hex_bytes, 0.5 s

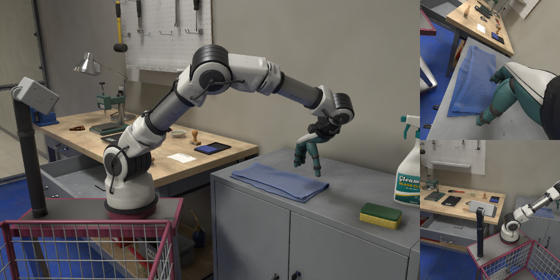R 298 421 1111, 0 100 -1, -38 1 92, 93, tips 15 -8 124, 21 99 126, 4 103 125, -12 103 121. Camera 684, -1 28 96, 100 3 0

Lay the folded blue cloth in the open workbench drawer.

7C3755A736F080E67180F8018DA80080572B80380170C7FD7FA70A801
